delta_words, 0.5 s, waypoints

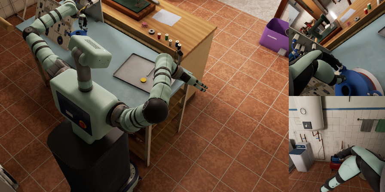R 258 958 839, 58 71 40, 59 -2 -81, 81, tips 13 -10 103, 18 89 104, 3 90 105. L -398 1157 1499, -4 99 -11, -38 -12 -91, 23, tips 13 -22 105, 20 -57 106, 5 -57 105. Base. Camera 1438, 1 79 62, 100 -1 0

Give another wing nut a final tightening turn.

R right 0i500500500 L right 3 down 12 away 32 ccw 34 close 1t500500500i500500500m500500500 B500500500
